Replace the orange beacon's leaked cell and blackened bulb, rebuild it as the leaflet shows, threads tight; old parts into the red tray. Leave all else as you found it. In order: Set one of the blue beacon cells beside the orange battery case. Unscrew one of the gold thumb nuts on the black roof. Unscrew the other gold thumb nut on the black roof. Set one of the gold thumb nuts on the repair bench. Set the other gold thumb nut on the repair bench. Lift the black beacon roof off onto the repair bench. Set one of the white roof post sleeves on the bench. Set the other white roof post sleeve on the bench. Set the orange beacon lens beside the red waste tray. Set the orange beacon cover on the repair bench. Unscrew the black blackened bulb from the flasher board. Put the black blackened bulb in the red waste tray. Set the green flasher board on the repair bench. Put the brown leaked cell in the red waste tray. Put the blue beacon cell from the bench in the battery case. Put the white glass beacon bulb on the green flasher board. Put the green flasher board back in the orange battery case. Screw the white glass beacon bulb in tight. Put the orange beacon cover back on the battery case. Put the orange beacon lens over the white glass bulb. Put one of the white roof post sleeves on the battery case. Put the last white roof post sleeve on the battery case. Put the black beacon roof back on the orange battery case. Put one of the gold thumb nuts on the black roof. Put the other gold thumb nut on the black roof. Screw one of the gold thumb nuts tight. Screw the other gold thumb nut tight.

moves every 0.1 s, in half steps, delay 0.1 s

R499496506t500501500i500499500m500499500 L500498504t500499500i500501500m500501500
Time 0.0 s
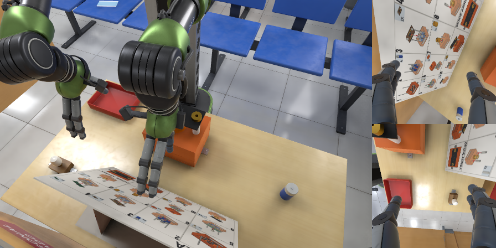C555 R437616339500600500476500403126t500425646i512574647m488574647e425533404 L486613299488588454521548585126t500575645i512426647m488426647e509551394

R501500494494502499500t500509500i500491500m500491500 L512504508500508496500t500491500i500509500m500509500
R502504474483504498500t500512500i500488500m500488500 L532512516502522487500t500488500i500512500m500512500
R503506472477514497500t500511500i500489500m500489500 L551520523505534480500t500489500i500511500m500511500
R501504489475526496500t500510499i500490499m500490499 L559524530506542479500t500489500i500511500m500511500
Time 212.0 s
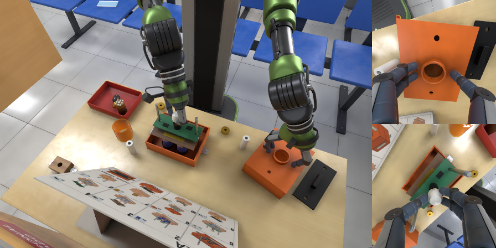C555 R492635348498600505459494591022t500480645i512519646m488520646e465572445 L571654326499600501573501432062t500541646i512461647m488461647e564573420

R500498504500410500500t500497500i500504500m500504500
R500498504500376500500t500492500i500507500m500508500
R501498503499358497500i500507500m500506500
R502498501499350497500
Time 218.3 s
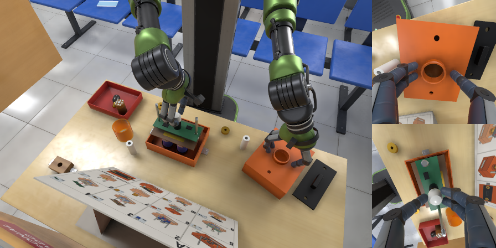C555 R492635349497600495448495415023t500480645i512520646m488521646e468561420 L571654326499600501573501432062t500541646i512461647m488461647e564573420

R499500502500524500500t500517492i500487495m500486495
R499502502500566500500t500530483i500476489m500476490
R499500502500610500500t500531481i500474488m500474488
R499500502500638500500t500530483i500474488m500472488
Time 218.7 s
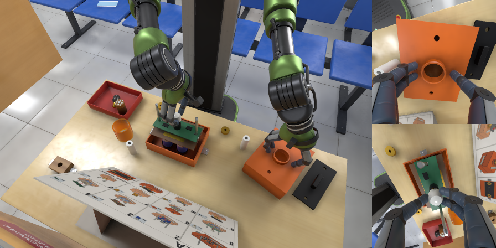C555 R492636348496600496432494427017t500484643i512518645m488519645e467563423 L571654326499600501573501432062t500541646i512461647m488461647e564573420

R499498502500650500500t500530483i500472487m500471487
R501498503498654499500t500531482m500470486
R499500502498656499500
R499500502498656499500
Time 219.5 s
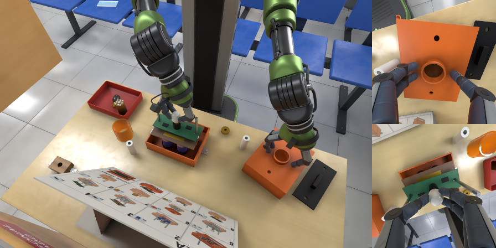C555 R492636348496600506435493575016t500485642i512517645m488519645e465572443 L571654326499600501573501432062t500541646i512461647m488461647e564573420

Rt500530483
hold
R499500502497506501500
hold
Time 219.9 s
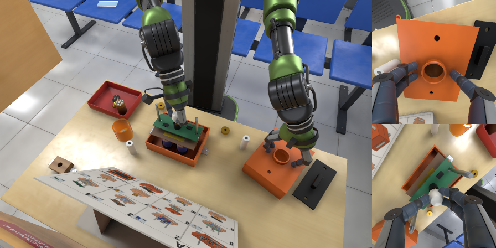C555 R492636348498600506461494592016t500485642i512517645m488519645e465572445 L571654326499600501573501432062t500541646i512461647m488461647e564573420

hold
Rt500529484i500474488m500472487
R499498502t500515494i500487496m500486496
R499498502500498500500t500499500i500500501m500500501
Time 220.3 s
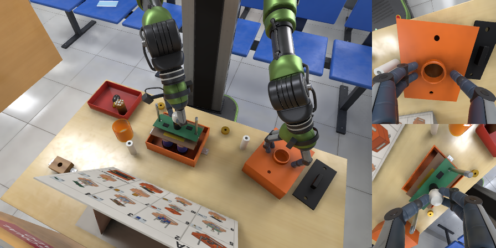C555 R492636348498600505461494592017t500484642i512517645m488519646e465572445 L571654326499600501573501432062t500541646i512461647m488461647e564573420

R499498502500496500500t500499500i500501500m500501500
R498498504500486500500t500498500i500503500m500502500
R500498504500450500500t500498499i500504499m500504499
R500498504500410500500t500494501i500507500m500506500
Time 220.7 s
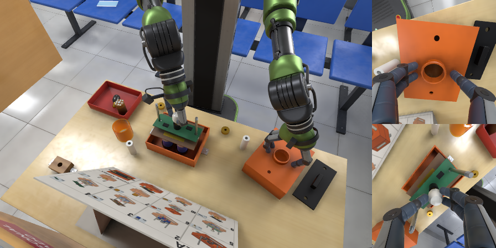C555 R492636348497600505454494588023t500481643i512520646m488522646e465572445 L571654326499600501573501432062t500541646i512461647m488461647e564573420

R501498503500376500500t500490502i500507500m500506500
R501498503501358498500i500506501
R502496501499348497500i500503501
R504496502500346496500t500498501
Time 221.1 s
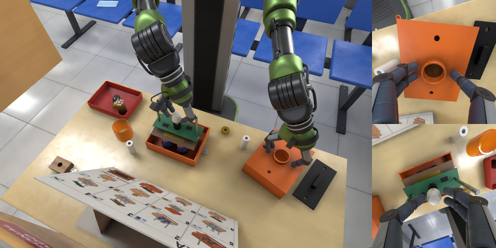C555 R492636349493600503411492545037t500473645i512527646m488527646e464570438 L571654326499600501573501432062t500541646i512461647m488461647e564573420

R503498504500344496500
R503498504501344498500
R500498504501344498500
R500496504503348499500
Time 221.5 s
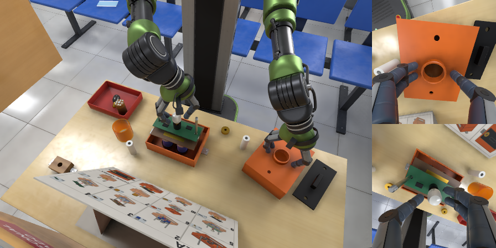C555 R492636348494600497408493461039t500471645i512528647m488528646e466565427 L571654326499600501573501432062t500541646i512461647m488461647e564573420

R499496506503384499500
R500496504503432499500
R498496504502472501500
R498498504
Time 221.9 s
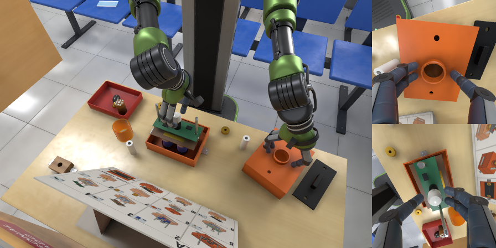C555 R492636349498600495447494415039t500471645i512528647m488528646e468561420 L571654326499600501573501432062t500541646i512461647m488461647e564573420

hold
hold
Rt500506500i500493500m500494501
Rt500511500i500489500m500489501
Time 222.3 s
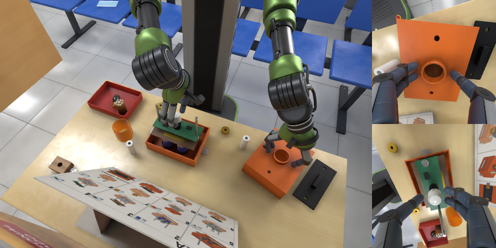C555 R492636349497600495448494415038t500472645i512527647m488527646e468561420 L571654326499600501573501432062t500541646i512461647m488461647e564573420

R497498501500502500500t500503500i500499500m500499500
Rt500511497i500491498m500492498
R499498502500504500500t500503500i500496500m500496500
R499500502500514500500t500511496i500490497m500490497
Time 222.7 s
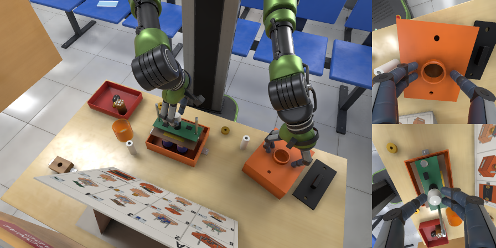C555 R492635349497600495447494415021t500481645i512519646m488520647e468561420 L571654326499600501573501432062t500541646i512461647m488461647e564573420

R499500502500554500500t500522490i500482493m500481493
R499502502500598500500t500532481i500476488m500474488
R499500502500632500500t500528485i500479491m500477490
R501500503500648500500t500526486
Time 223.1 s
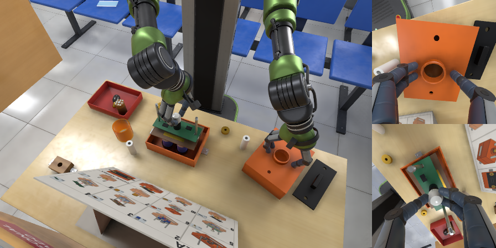C555 R492636348494600498412493453017t500484643i512517645m488519646e466564425 L571654326499600501573501432062t500541646i512461647m488461647e564573420

R501500503498654499500t500525487m500476490
R501500503498656499500t500526487i500479491
R499500502496656498500
R499500502496654498500
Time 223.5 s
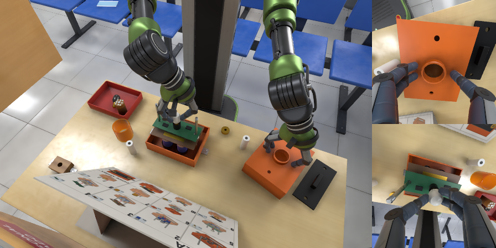C555 R492636348493600503404492526017t500484643i512517645m488519646e464569436 L571654326499600501573501432062t500541646i512461647m488461647e564573420

R499500502496650498500
R499500502496644498500
R500498500496608498500
hold
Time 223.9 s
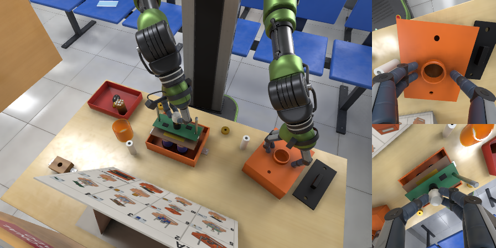C555 R492636348498600506456493589017t500484643i512517645m488519646e465572444 L571654326499600501573501432062t500541646i512461647m488461647e564573420

R500498500496526500500
R499498502497508501500
hold
Rt500525488
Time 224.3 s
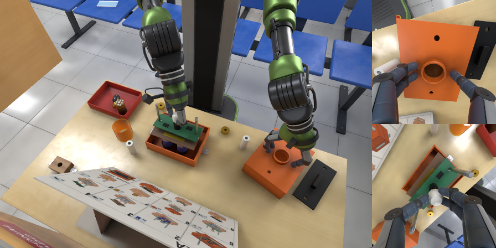C555 R492636348498600505461494592017t500483643i512517645m488519646e465572445 L571654326499600501573501432062t500541646i512461647m488461647e564573420

hold
R499500502
Rt500522490i500482493m500480492
R499498502t500509497i500492498m500491498
R499498502500498500500t500499500i500501500m500501500
R498498504500496500500t500498500i500502500m500502500
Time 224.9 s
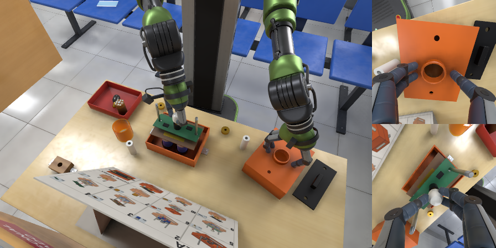C555 R492636348498600505461494592019t500482644i512517646m488519646e465572445 L571654326499600501573501432062t500541646i512461647m488461647e564573420

R498498504500490500500t500498500i500503500m500503500
R500498504500458500500t500497500i500504500m500504500
R500498504500418500500t500492500i500508500m500507500
R501498503500382500500t500491501
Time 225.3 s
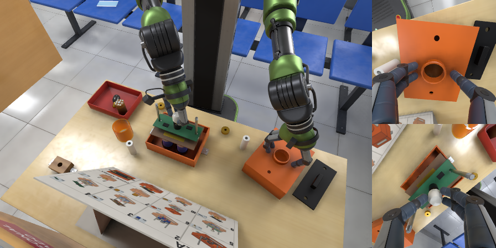C555 R492636349496600505438493578031t500476644i512524646m488525646e465572444 L571654326499600501573501432062t500541646i512461647m488461647e564573420

R502498501501360498500i500506501
R502496501499350497500t500497501
R502498501499346497500
R503498504501344498500
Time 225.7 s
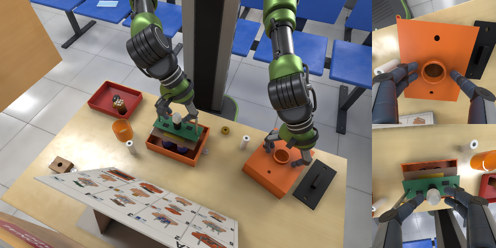C555 R492636349493600500401493508039t500472645i512528647m488528646e464569436 L571654326499600501573501432062t500541646i512461647m488461647e564573420

R503496504501344498500
R502496505503344499500
R500498504503346499500
R499498506503376499500
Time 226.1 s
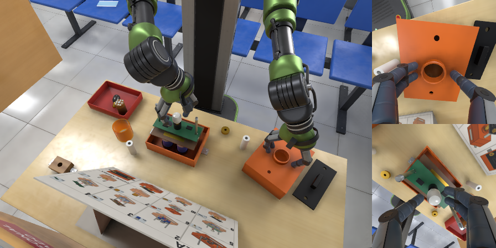C555 R492636348495600495430493429039t500472645i512528647m488528646e467564424 L571654326499600501573501432062t500541646i512461647m488461647e564573420

R500496504503422499500
hold
hold
hold
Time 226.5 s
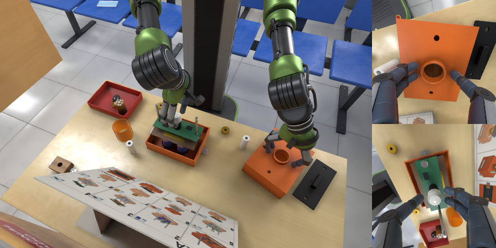C555 R492636349497600495448494415039t500472645i512528647m488528646e468561420 L571654326499600501573501432062t500541646i512461647m488461647e564573420

hold
Rt500504500i500495500m500495500
Rt500508500i500492500m500492500
R496500503500502500500t500509498i500492498m500493499
Rt500502500i500497500m500498500
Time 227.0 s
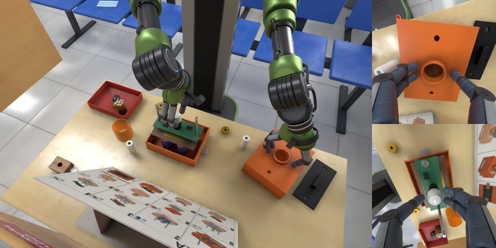C555 R492636349497600495448494415029t500476645i512523647m488523646e468561420 L571654326499600501573501432062t500541646i512461647m488461647e564573420

R498500504500504500500t500503501i500495500m500496500
R499500502500514500500i500497501
R499500502500554500500t500503500i500496500m500496500
R500500500500598500500t500507497i500495498m500495498
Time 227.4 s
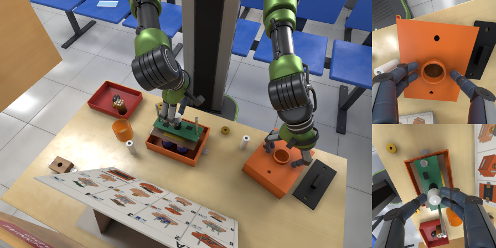C555 R492636349497600495444494417022t500479646i512519647m488519646e468562421 L571654326499600501573501432062t500541646i512461647m488461647e564573420

R500500500500632500500t500518492i500486495m500487495
R499500502500648500500t500525487i500480491m500481492
R501498503498654499500t500523489i500481492m500482493
R501498503498656499500t500523489i500479491m500481492
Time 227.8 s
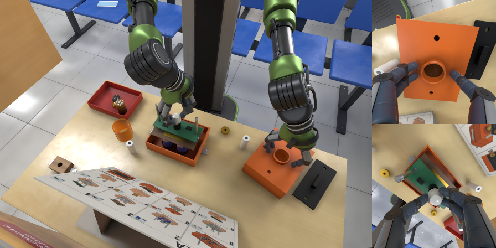C555 R492636348493600499404493473018t500483644i512518646m488518645e465567430 L571654326499600501573501432062t500540646i512461647m488461647e564573420

R501498503496656498500t500524489i500478491m500480492
R500498500496654498500
R500498500496650498500
R500498500496642498500
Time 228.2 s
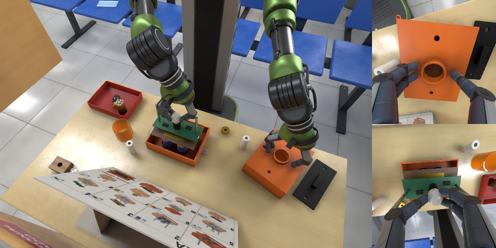C555 R492636348494600505417492556017t500483644i512517646m488517645e464571441 L571654326499600501573501432062t500540646i512461647m488461647e564573420

R501498498496608500500
hold
hold
R499498502497508501500
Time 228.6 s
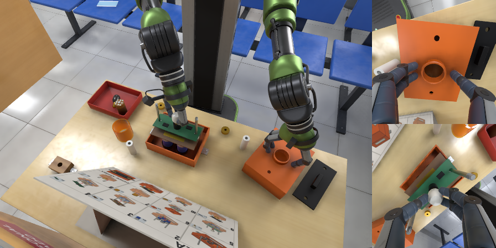C555 R492636348498600506460494592017t500483644i512517646m488517645e465572445 L571654326499600501573501432062t500540646i512461647m488461647e564573420

hold
hold
hold
hold
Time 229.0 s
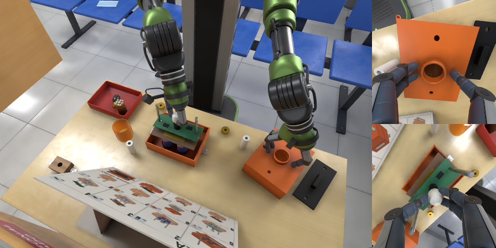C555 R492636348497600505461494592017t500483644i512517646m488517645e465572445 L571654326499600501573501432062t500540646i512461647m488461647e564573420

hold
R498498504
Rt500523489
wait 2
Rt500514495i500486495m500488496
R498498504500498500500t500502499i500498499m500498499
R498498504500496500500t500499500i500501500m500501500
R500498504500486500500t500498500i500503500m500503500
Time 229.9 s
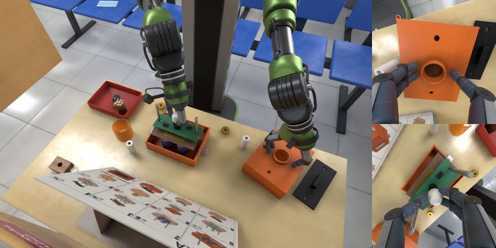C555 R492636348497600505461494592020t500481644i512519646m488518646e465572445 L571654326499600501573501432062t500540646i512461647m488461647e564573420

R500498504500450500500t500497500i500503500m500503500
R501498503501410498500t500494500i500507500m500506500
R501498503501376498500t500491500i500508500m500507500
R502498501501358498500t500493501i500506500m500506501
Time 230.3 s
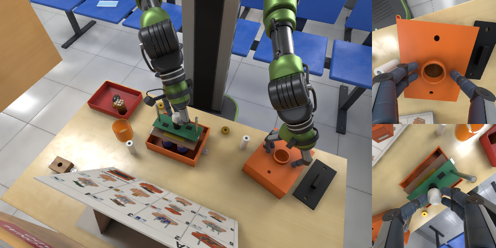C555 R492636349495600505435493576029t500477644i512523646m488522646e464572443 L571654326499600501573501432062t500540646i512461647m488461647e564573420

R502496501499350497500t500496501
R502496501499346497500
R503498504499344497500m500501500
R503496504501344498500
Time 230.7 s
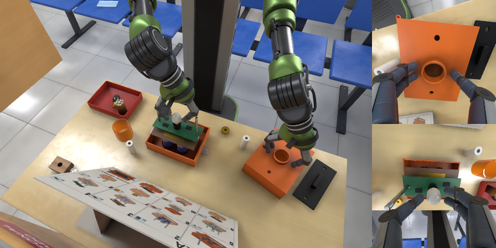C555 R492636349493600499401493493039t500471645i512527646m488527647e465568433 L571654326499600501573501432062t500540646i512461647m488461647e564573420

R500498504501344498500
R500498504503348499500
R499496506503384499500
R500496504504432500500
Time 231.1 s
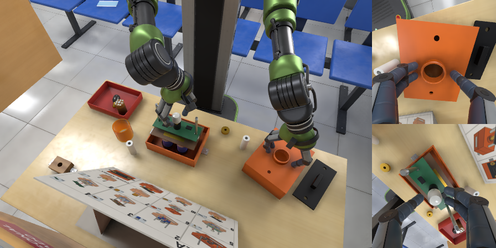C555 R492636349496600494432493427039t500471645i512527646m488528647e468562422 L571654326499600501573501432062t500540646i512461647m488461647e564573420

hold
hold
hold
R498498504500498500500
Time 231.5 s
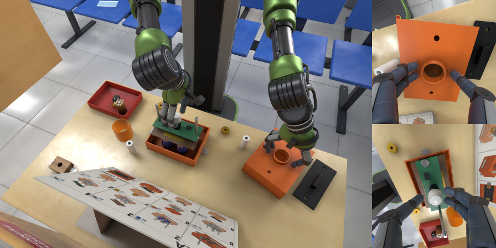C555 R492636349497600496448495415039t500471645i512527646m488528647e468561420 L571654326499600501573501432062t500540646i512461647m488461647e564573420

hold
hold
hold
R499498502500502500500t500506500i500494500m500493500
Rt500503500i500499500m500499500
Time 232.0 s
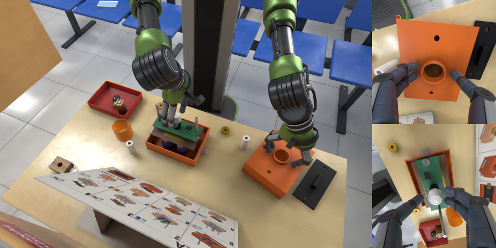C555 R492636349497600496449495414039t500471645i512527646m488528647e468561420 L571654326499600501573501432062t500540646i512461647m488461647e564573420

R498500499t500510497i500492498m500492498
R497500501498502499500t500502500i500498500m500497500
R497500501498504499500t500503501i500496501m500496501
R499500502498514499500t500501502i500498501m500497501
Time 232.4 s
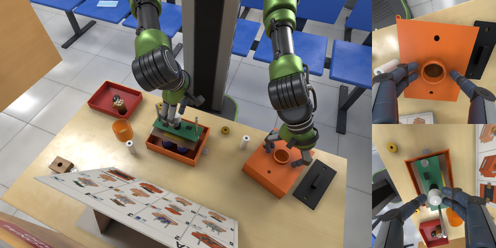C555 R492636349497600495448495415026t500478644i512522646m488521646e468561420 L571654326499600501573501432062t500540646i512461647m488461647e564573420

R499500502499554502500t500503501i500496501m500496501
R499500502499598502500t500504499i500496499m500496499
R501500503500632500500t500518493i500486496m500486495
R501498503498648499500t500524489i500482493m500481492
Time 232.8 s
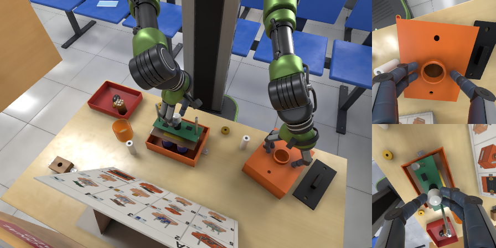C555 R492636349494600497417493445020t500481645i512519646m488518647e466564425 L571654326499600501573501432062t500540646i512461647m488461647e564573420

R501498503499654497500i500482492
R500498500499654497500t500520491i500482493m500482493
R500498500499656497500t500519492
R500498500498654499500i500483494m500483494
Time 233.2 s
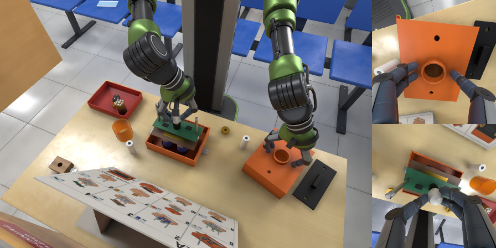C555 R492636348493600502402493516018t500483644i512518646m488517646e464570437 L571654326499600501573501432062t500540646i512461647m488461647e564573420

R499498502497650501500t500519492i500484494m500484494
R499498502496642500500t500518492
R500498500496608500500
hold
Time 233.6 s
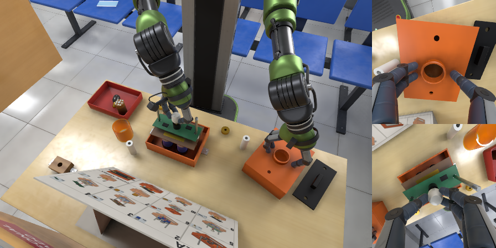C555 R492636348497600507445493583018t500483644i512518646m488517646e465572444 L571654326499600501573501432062t500540646i512461647m488461647e564573420

hold
R499498502497508501500
R499500502
Rt500517493
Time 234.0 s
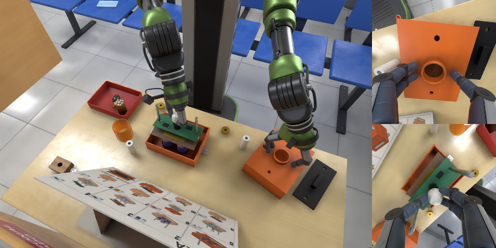C555 R492636348498600505462494592018t500483644i512518646m488517646e465572445 L571654326499600501573501432062t500540646i512461647m488461647e564573420

hold
hold
Rt500511496i500490497m500491497
R498496504500498500500t500502500i500498500m500498500
R498496504500496500500t500499500i500501500m500501500
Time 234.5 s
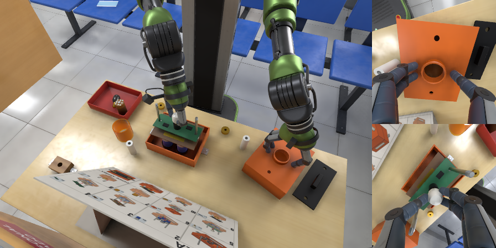C555 R492636348498600505461494592019t500482645i512518646m488518647e465572445 L571654326499600501573501432062t500540646i512461647m488461647e564573420

R498496504500486500500t500498500i500503500m500503500
R498498504500450500500t500497499i500504499m500504499
R501498503500410500500t500494500i500506500m500507500
R501498503500376500500t500491500i500507500m500508500
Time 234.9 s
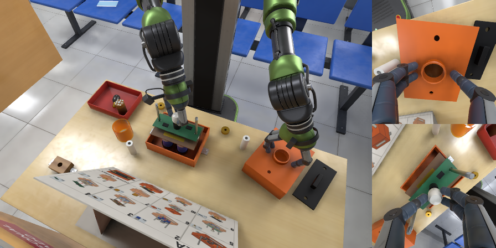C555 R492636349496600505442493581027t500478644i512522646m488522646e464572444 L571654326499600501573501432062t500540646i512461647m488461647e564573420

R502498501501358498500
R502498501499350497500t500496501
R502498501499346497500
R504500504501344498500
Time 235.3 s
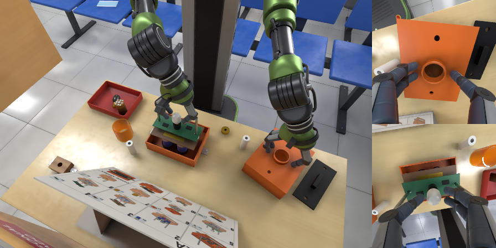C555 R491637349493600501401493515039t500471645i512528646m488528647e464569436 L570654326499600501573501432062t500540646i512461647m488461647e564573420

R503496504501344498500
R500496504503344499500
R500496504503348499500
R500496504503384499500
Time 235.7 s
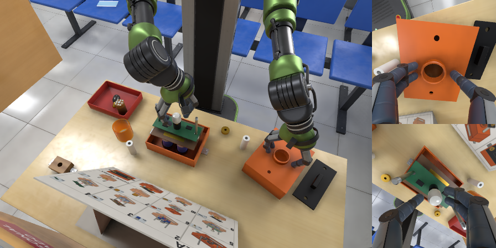C555 R492636349495600495425493434040t500471646i512528646m488528647e467564424 L571654326499600501573501432062t500540646i512461647m488461647e564573420

R500496504503430499500
hold
hold
hold
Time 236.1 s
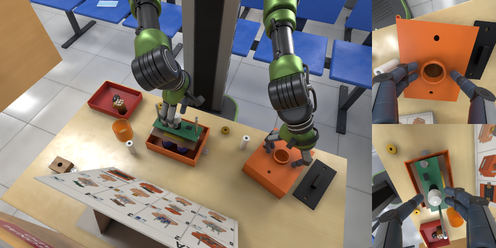C555 R492636349497600495448494415040t500471646i512528646m488528647e468561420 L571654326499600501573501432062t500540646i512461647m488461647e564573420

hold
Rt500507500i500494500m500493500
R497498501500502500500t500504500i500499500m500498500
Rt500511497i500492498m500492498
